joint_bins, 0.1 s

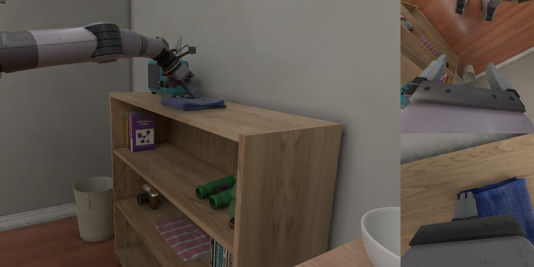R joints 105 50 -109 51 -113 65 55, 621 -603 930, 40 -54 -74, -76 -65 6, 3. L joints 156 -14 -123 43 -13 111 -128, 338 -44 1206, 0 0 -100, 0 100 0, 94. Torso joints 257. Camera -438 -872 1037, 95 23 -21, 24 -97 3

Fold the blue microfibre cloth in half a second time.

129 127 129 126 129 129 126 0 128 128 128 128 128 128 128 255 128
